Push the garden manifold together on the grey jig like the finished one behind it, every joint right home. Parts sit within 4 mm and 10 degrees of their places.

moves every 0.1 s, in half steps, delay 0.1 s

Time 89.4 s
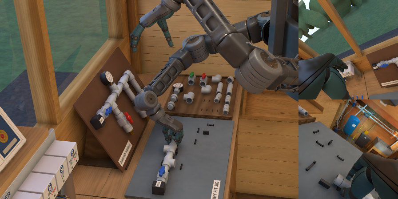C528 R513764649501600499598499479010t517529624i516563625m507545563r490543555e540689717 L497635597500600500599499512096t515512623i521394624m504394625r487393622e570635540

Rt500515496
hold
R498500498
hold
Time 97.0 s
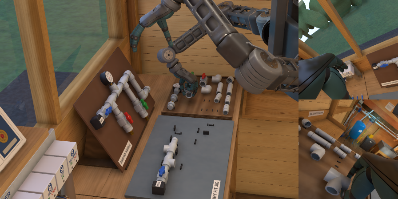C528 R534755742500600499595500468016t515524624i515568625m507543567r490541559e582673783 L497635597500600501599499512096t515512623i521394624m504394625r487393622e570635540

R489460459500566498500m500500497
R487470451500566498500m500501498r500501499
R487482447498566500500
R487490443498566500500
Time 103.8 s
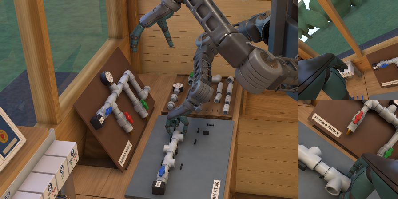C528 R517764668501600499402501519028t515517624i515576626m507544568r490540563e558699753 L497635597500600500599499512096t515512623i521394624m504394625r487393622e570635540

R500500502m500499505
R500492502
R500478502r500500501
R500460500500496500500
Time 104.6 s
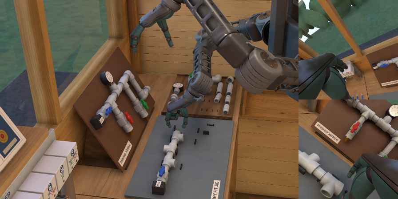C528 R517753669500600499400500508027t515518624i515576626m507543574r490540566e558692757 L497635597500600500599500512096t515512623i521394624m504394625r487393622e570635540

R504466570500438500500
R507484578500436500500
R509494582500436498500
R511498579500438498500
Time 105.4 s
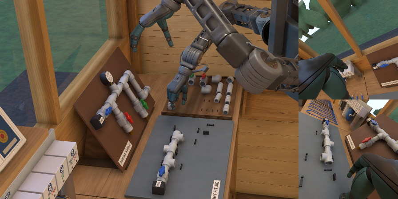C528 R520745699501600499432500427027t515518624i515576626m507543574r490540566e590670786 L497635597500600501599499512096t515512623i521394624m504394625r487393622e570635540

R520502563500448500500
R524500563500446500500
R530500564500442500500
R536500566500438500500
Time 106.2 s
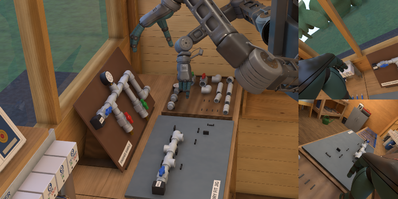C528 R532745724500600499501499400027t515518624i515576626m507543574r490540566e601666790 L497635597500600501599499512096t515512623i521394624m504394625r487393622e570635540

R565500548502436498500
R569502542502434500500
R573502540502434500500
R573502540502436500500
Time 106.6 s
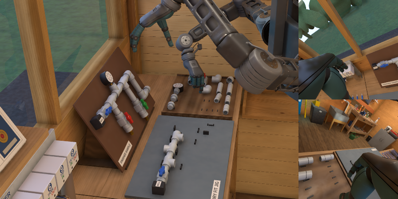C528 R545745734500600499545499411027t515518624i515576626m507543574r490540566e605664790 L497635597500600501599499512096t515512623i521394624m504394625r487393622e570635540

R572504538502436500500
R572510536500436498500
R566518532500440498500e518500501 Le500498500
R552526527502448500500
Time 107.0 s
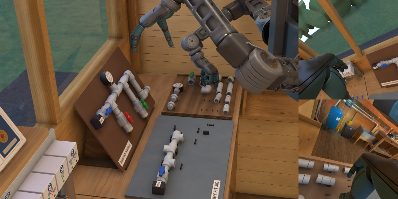C528 R562747743500600499583499444027t515518624i515576626m507543574r490540566e611662791 L497635597500600501599499512096t515512623i521394624m504394625r487393622e570635540

R535530518502462500500
R521530511500480498500
R510524505
R502512502
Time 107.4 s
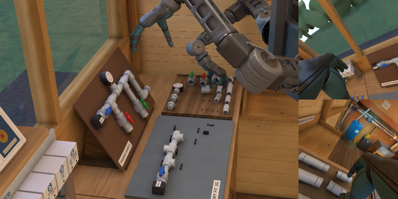C528 R569753747501600499594499465027t515518624i515576626m507543574r490540566e611663791 L497635597500600501599499512096t515512623i521394624m504394625r487393622e570635540

hold
hold
hold
R500510500t500501500i500498500
R500522500t500506499i500493499m500500499r500500499
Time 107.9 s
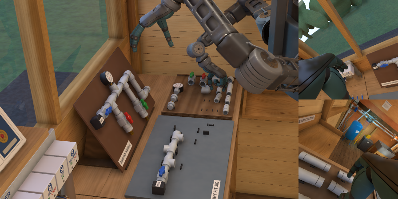C528 R569754747501600499593499464027t515518624i515576626m507543574r490540566e610663791 L497635597500600500599499512096t515512623i521394624m504394625r487393622e570635540

R500532500t500504500i500496500m500500501r500501500
R500536498502498502500t500505499i500495499m499500500
R500536500t500498500i500501500m500500501r500500501
R500532500500500500500t500499500
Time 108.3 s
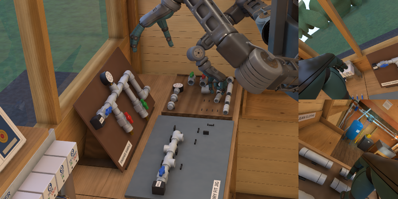C528 R568760747500600500594500465019t515523624i515570625m506543574r490541566e607665791 L497635597500600500599499512096t515512623i521394624m504394625r487393622e570635540

R500524500t500499501
R500516498
R500508500
hold
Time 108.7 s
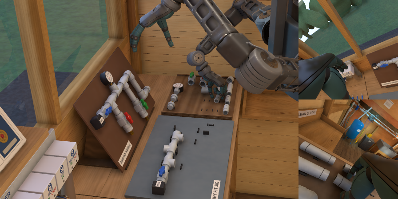C528 R568765747500600499594499465021t515521624i515572625m507543574r490540567e605666790 L497635597500600500599499512096t515512623i521394624m504394625r487393622e570635540

hold
hold
Rt500506500i500489500
hold
Rt500505500i500495500
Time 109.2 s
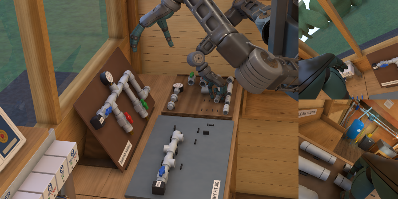C528 R568765747500600499594499465015t515525625i515566626m507543574r490540567e605666790 L497635597500600500599499512096t515512623i521394624m504394625r487393622e570635540

Rt500505500
Rt501505499i501494499m500500499r500500499
Rt501510497i502487496m500500497r500500497
Rt501514495i503482494
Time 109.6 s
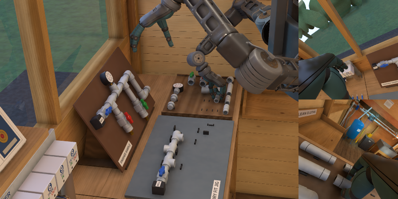C528 R568765747500600499594499465011t515528625i515564626m507543574r490540566e605666790 L497635597500600500599499512096t515512623i521394624m504394625r487393622e570635540

Rm500500497r500500497
R500492500t501516496i502485495m500500497r500500497
R500476500m500500497r500500497
R500460500500506500500m500500497r500500497
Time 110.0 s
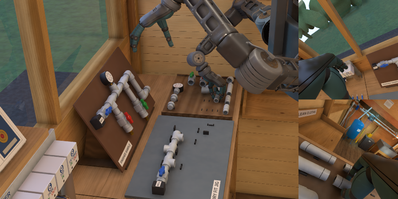C528 R568765747500600499594499465010t515528624i516562625m507543570r490540562e605666790 L497635597500600500599499512096t515512623i521394624m504394625r487393622e570635540

R498448500500518500500
R488440495500532500500m500500497r500501497
R473438490500548500500
R457446483500560500500m500500497r500501498
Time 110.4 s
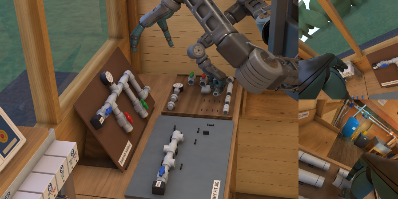C528 R568755746500600500589500454010t515528624i515562625m507543567r490541559e611662791 L497635597500600501599499512096t515512623i521394624m504394625r487393622e570635540

R443462477500564500500
R432478474500564500500m500501498r500501499
R428490472498564500500
R430496470498564500500
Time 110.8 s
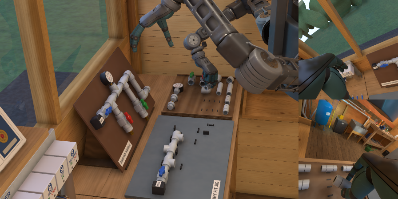C528 R555746741500600500556500417010t515528624i515562625m507544564r490542557e611661791 L497635597500600500599499512096t515512623i521394624m504394625r487393622e570635540

R430498466500564502500
R432500464500564502500
R435502460500564500500
R439502456500564500500
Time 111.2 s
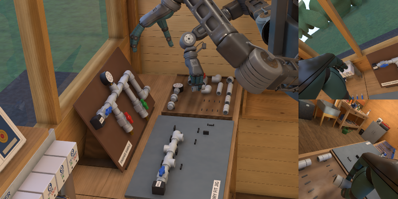C528 R542745735500600500519500402010t515528624i515562625m507544563r490542556e609662791 L497635597500600500599499512096t515512623i521394624m504394625r487393622e570635540

R441500449500562502500
R445500445500562502500
R450500443500564502500
R460500438500562502500
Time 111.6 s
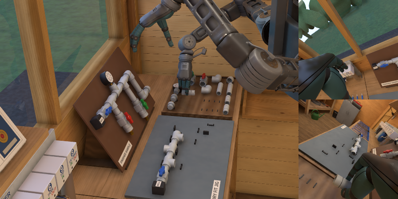C528 R528745724501600500469500405010t515528624i515562625m507544563r490542556e604664790 L497635597500600500599499512096t515512623i521394624m504394625r487393622e570635540

R470500440500556502500
R474500439500552500500
R482500441500552500500
R486500441498550500500
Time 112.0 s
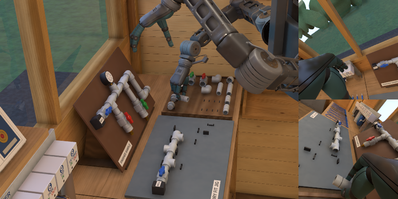C528 R522746711501600500434501424010t515528624i515562625m507544563r490542556e597668789 L497635597500600500599499512096t515512623i521394624m504394625r487393622e570635540

R490500438500552500500
R490500434500556500500
R492500428500562502500e424536467
R494504426500564502500e411544453
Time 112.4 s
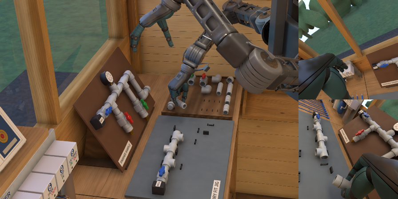C528 R521746698502600500411501454010t515528624i515562625m507544563r490542556e586674784 L497635597500600500599499512096t515512623i521394624m504394625r487393622e570635540

R491510424500566502500e404558440
R494524428498566502500
R494536440500562502500
R496544460500552500500
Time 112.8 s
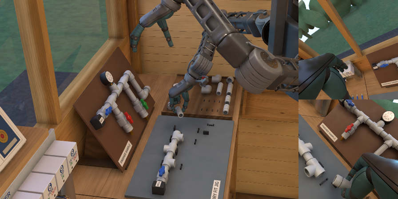C528 R520748685501600499400501493010t515528624i515562625m507544563r490542556e571683774 L497635597501600500599499512096t515512623i521394624m504394625r487393622e570635540

R499544476500540500500
R499538490
R500528496502506500500
hold
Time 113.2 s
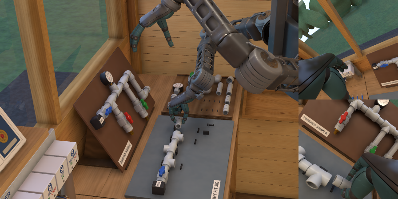C528 R519757679500600499402501521010t515528624i515562625m507544563r490542556e563694763 L497635597500600500599499512096t515512623i521394624m504394625r487393622e570635540

hold
hold
hold
R498510498500502500500
R496518494
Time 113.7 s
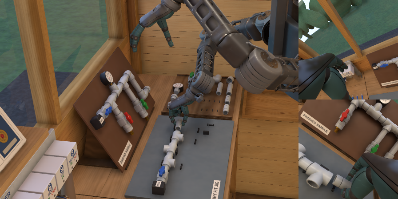C528 R519759679500600499402501522010t515528624i515562625m507544563r490542556e563695762 L497635597500600501599499512096t515512623i521394624m504394625r487393622e570635540

R498522492500502500500
R498520494500502500500
R498518498
R500512500e498498498
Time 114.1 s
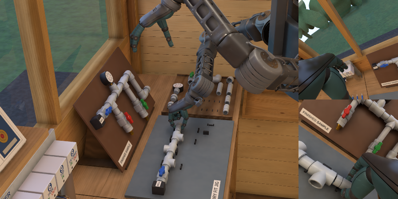C528 R518763678501600499403501523010t515528624i515562625m507544563r490542556e563697760 L497635597500600500599499512096t515512623i521394624m504394625r487393622e570635540

hold
R500502502
hold
hold
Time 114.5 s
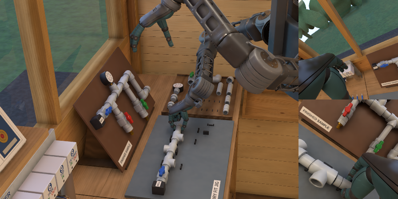C528 R518764678501600499403501523010t515528624i515562625m507544563r490542556e563697760 L497635597500600500599499512096t515512623i521394624m504394625r487393622e570635540

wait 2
R500500498
R498500494
R497498490
R497498488
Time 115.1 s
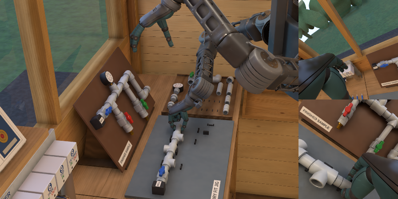C528 R518764677501600499403501523010t515528624i515562625m507544563r490542556e562697760 L497635597500600501599499512096t515512623i521394624m504394625r487393622e570635540

R497500488
R497500488
R497500488
R497500488
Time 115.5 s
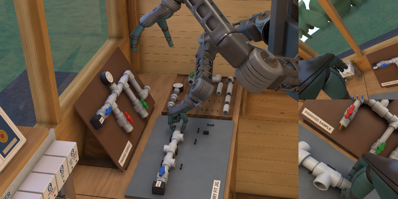C528 R518764675501600499403501523010t515528624i515562625m507544563r490542556e561698758 L497635597500600500599499512096t515512623i521394624m504394625r487393622e570635540

R497500490
R498500492
R498500494
R500500496
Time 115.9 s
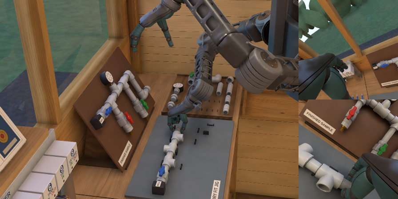C528 R517764673501600499403501523010t515528624i515562625m507544563r490542556e560698756 L497635597500600500599499512096t515512623i521394624m504394625r487393622e570634540

hold
hold
hold
Rt502514496i502487496m500501499r500501499
Rt501506499i501495499m500500499
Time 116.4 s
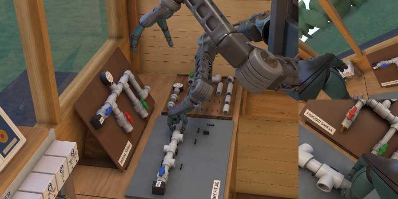C528 R517764673501600499403501523010t515528624i515562625m507544563r490542556e560699756 L497635597500600501599499512096t515512623i521394624m504394625r487393622e570635540

Rt500499500i500501500m500499500r500499500
Rt500497500i500502500m500499501r500499501
Rt500495500i500504500
Rt500489500i500512500m500499503r500499504
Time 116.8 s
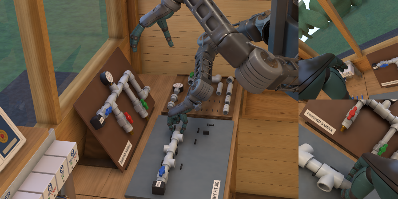C528 R517764672501600499403501523013t515526624i515564625m507544563r490542556e560699756 L497635597500600501599499512096t515512623i521394624m504394625r487393622e570635540

Rt500492500m500500506r500499505
Rm499500506r500499506
Rm499500506r500499505
Rm500500505r500499504
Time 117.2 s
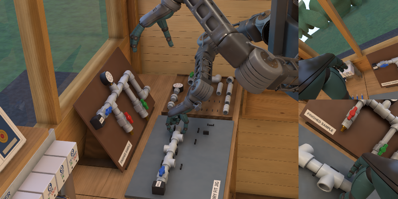C528 R517764672501600499403501523028t515517624i515576625m506544570r490541562e560699756 L497635597500600500599499512096t515512623i521394624m504394625r487393622e570635540

hold
R500498500m500500502
R500496500r500500501
R500486500
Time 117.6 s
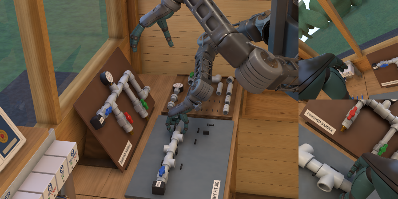C528 R517764672501600499403501523028t515517624i515576625m506543574r490540565e560699756 L497635597500600500599499512096t515512623i521394624m504394625r487393622e570635540

R500472500
R500450504500506500500
R499434510500512500500e490474509
R500430538500520500500
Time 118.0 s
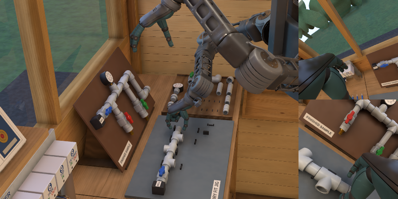C528 R517758673501600499403501525028t515517624i515576625m506543574r490540566e559697756 L497635597500600501599499512096t515512623i521394624m504394625r487393622e570635540

R500438572500528500500
R504462600500534498500
R503482612500534500500
R505496616500534500500e556466561
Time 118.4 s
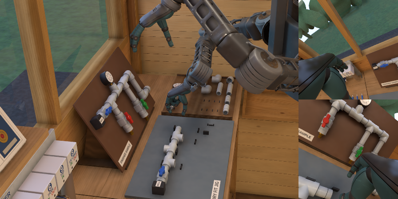C528 R517746686501600499409501542028t515517624i515576625m506543574r490540566e563691764 L497635597500600501599499512096t515512623i521394624m504394625r487393622e570635540

R509500616500536500500e558462559
R511500614500536500500
R515500615500534500500
R517500615502534500500
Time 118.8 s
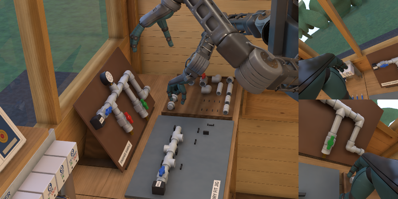C528 R519746709500600498423501563028t515517624i515576625m506543574r490540566e575683777 L497635597500600501599500512096t515512623i521394624m504394625r487393622e570635540

R523500613502534500500
R527500611500536500500
R533500610500536498500
R539500610500534500500
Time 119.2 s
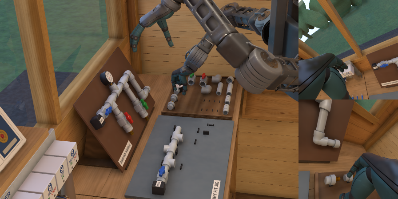C528 R524746736500600499443501582028t515517624i515576625m506543574r490540566e593672787 L497635597500600501599499512096t515512623i521394624m504394625r487393622e570635540

R544500606500534500500
R552500603500534500500
R558500599502534500500
R566500594502534500500
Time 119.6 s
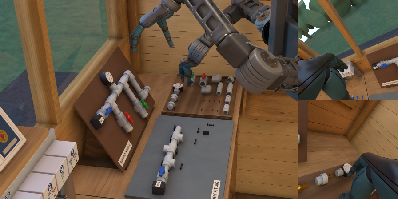C528 R533746758500600498465501594028t515517624i515576625m506543574r490540566e607661791 L497635597500600501599500512096t515512623i521394624m504394625r487393622e570635540

R572500590500536500500e570450502
R575500588500536500500e572454498
R579500583500536498500
R579502583500534498500
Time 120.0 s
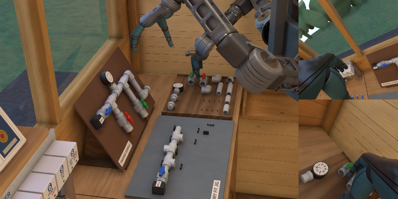C528 R548746776499600499490501599028t515517624i515576625m506543574r490540566e622651790 L497635597500600501599499512096t515512623i521394624m504394625r487393622e570635540

R579504583500534500500
R573512574500532500500
R560522559500526500500
R538530540500518500500
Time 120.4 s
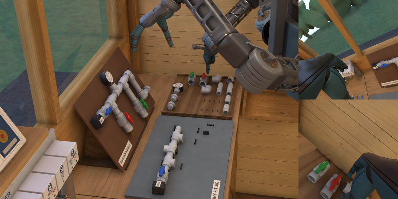C528 R563748792499600499513501599028t515517624i515576625m506543574r490540566e630644788 L497635597500600501599499512096t515512623i521394624m504394625r487393622e570635540

R521532523
R509524510502504498500
hold
R500502500500500500500
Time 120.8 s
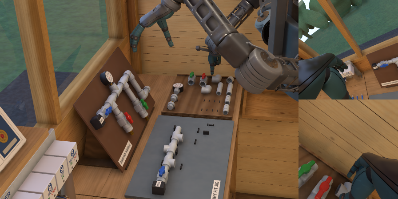C528 R568753797500600499519501598028t515517624i515576625m506543574r490540566e629644788 L497635597500600501599499512096t515512623i521394624m504394625r487393622e570635540

hold
hold
R498510500
R498522502
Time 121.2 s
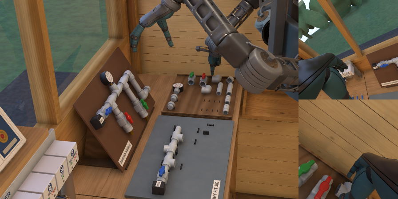C528 R568753797500600499519501598028t515517624i515576625m506543574r490540566e629645788 L497635597500600500599499512096t515512623i521394624m504394625r487393622e570635540

R500532500500502500500
R500536500
R500536500
R500532500
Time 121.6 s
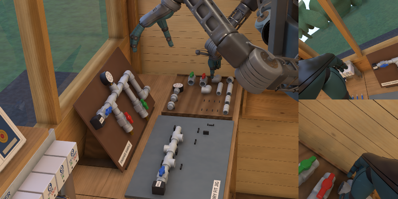C528 R567760797499600499520501598028t515517624i515576625m506543574r490540566e625648790 L497635597500600500599499512096t515512623i521394624m504394625r487393622e570635540

R500524500
R500516500
R500508500
hold
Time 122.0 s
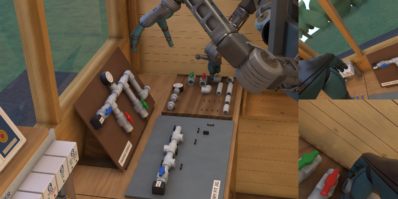C528 R567764797500600499520501598028t515517624i515576625m506543574r490540566e622650790 L497635597500600500599499512096t515512623i521394624m504394625r487393622e570635540

hold
R500500500
Rt500506500i500494500
Rt500503500i500498500
Rt501508499i501493499m500500499r500500499
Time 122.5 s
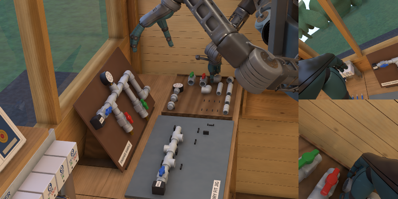C528 R567765797500600499520501598024t515519624i515573625m506543574r490540566e622650790 L497635597500600500599499512096t515512623i521394624m504394625r487393622e570635540

Rt500504500i500495500m500501500r500501500
Rt500504500
Rt500501500i499500500m500500501
Rt501506498i501494498m500500499r500500499
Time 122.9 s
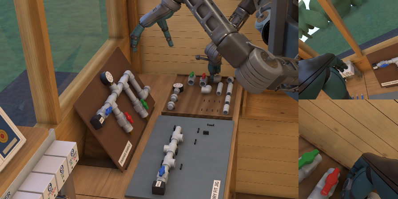C528 R567765797500600499520501598019t515523624i515570626m506544574r490541566e622650790 L497635597500600501599499512096t515512623i521394624m504394625r487393622e570635540

Rt501512497i502488497m500500497r500500497
R500498500t501514497i502486497
R500484500i501486497m500500497r500500497
R500466500500498500500t501515497m500500497r500500497
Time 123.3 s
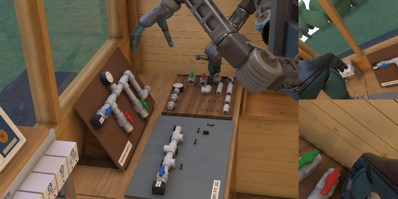C528 R567764797500600499520501598017t515525624i516569625m506544571r490541563e623650790 L497635597500600500599499512096t515512623i521394624m504394625r487393622e570635540

R496444498500488500500m500500497
R486430495500474500500i502486496m500500497r500500497e543466485
R459432480500456500500e537474488
R430442466500442500500i502485496m500500497r500501497
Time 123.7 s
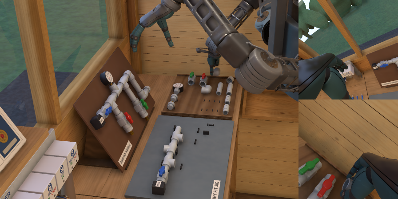C528 R565752796500600499508501600016t515525624i515569625m506544567r490541560e629644788 L497635597500600501599499512096t515512623i521394624m504394625r487393622e570635540

R409464455500434500500
R401484454500434500500m500500497r500501498
R399496450500434500500
R399498448500434500500
